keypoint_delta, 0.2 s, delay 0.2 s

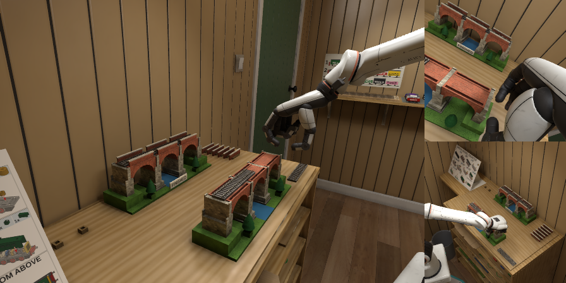R 230 279 779, -12 99 -12, -85 -4 53, 18, tips 24 39 155, 24 95 157, 9 61 105, -14 57 94, -30 55 84. Base. Camera 417, 1 32 95, 100 -2 0

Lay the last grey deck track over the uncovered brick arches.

R566522581508501499500502504t500500500i500501500m500500500r500500500l500500500 B500500500
